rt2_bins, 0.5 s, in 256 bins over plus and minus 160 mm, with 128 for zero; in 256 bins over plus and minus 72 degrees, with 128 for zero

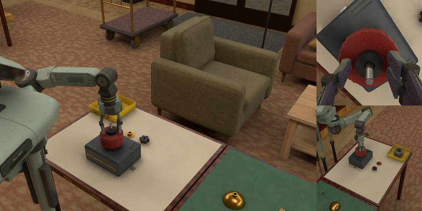R 531 -181 172, 0 0 -100, 54 -84 0, 55. Base. Camera -506 -698 1047, 80 24 -55, 29 -96 1

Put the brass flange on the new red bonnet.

0 135 128 177 128 128 128 138 128 128 128
